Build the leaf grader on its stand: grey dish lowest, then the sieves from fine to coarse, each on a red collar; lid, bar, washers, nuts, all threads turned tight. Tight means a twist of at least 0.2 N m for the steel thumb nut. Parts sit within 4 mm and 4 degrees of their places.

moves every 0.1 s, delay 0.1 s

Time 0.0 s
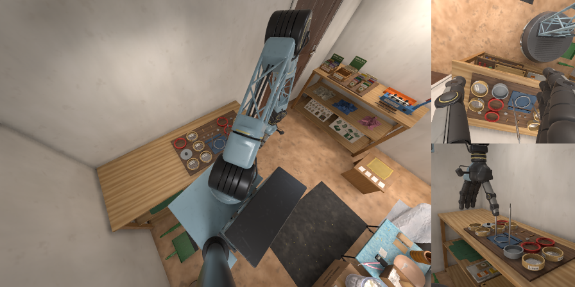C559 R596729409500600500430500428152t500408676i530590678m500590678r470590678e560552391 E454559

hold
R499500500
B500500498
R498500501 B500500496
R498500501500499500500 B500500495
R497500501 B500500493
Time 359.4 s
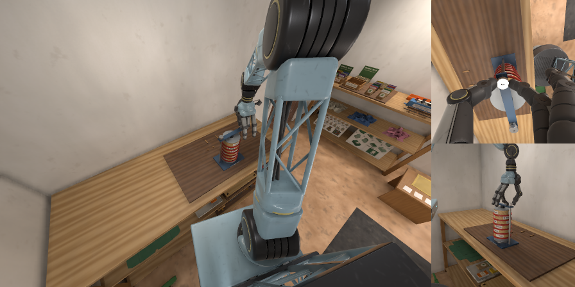C548 R542643425500600500535500406021t500476676i530594676m500520678r470594676e539509329 E483548

R501499501500512500500
R500499501500510500500
R501499501500510500500e494500500
R501499501500509500500e488501500
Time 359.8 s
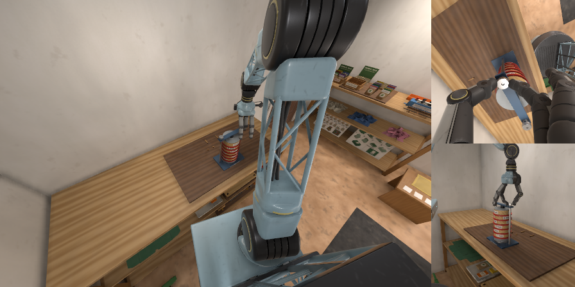C548 R543643425500600500509500400021t500476676i530594676m500520678r470594676e538509329 E483548

hold
hold
hold
hold
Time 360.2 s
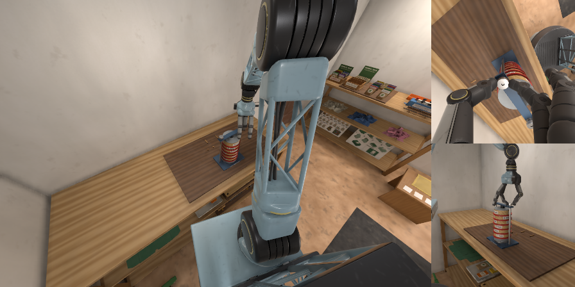C548 R542643425500600500503500400021t500476676i530594676m500520678r470594676e535509329 E483548

R500500500500500500500
hold
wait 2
R501499500501492500500t500510497m500483493
R501498500501483500500t500504499m500493498
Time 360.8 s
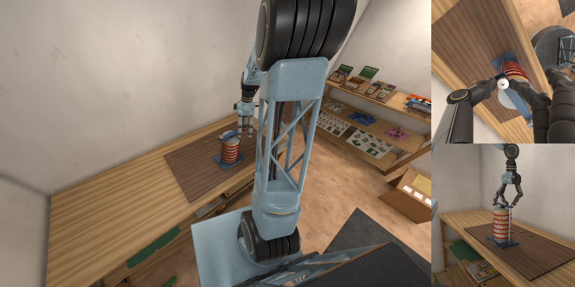C548 R542643425500600500504500400021t500476676i530594676m500520678r470594676e535509330 E483548

R501498501500474500500t500499500m500500501
R500498501500466500500m500501500
R500498500500461500500
R500499499500458500500t500499500m500500499
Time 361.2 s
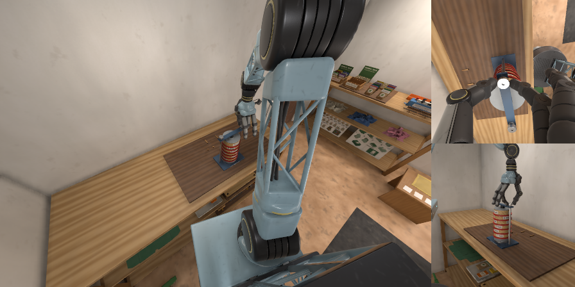C548 R542642425500600500539500408024t500475676i530594676m500523679r470594676e537509329 E483548

R500500499500457500500t500498500m500501499
R500500499500457500500t500496499m500503499
R500500499500458500500
R500500500500458501500t500498500i500502499r500502499
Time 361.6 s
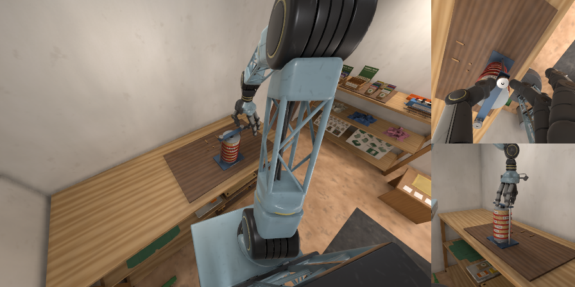C548 R542642425500600500590500457028t500472676i530594676m500524678r470594676e540509329 E483548

R500500500500457501500i500515492m500502500r500515492
R500500500501457500500i500517491r500520489
R500500499501457500500i500517490r500520488e512500499
R500500499500457500500i500515490r500516489
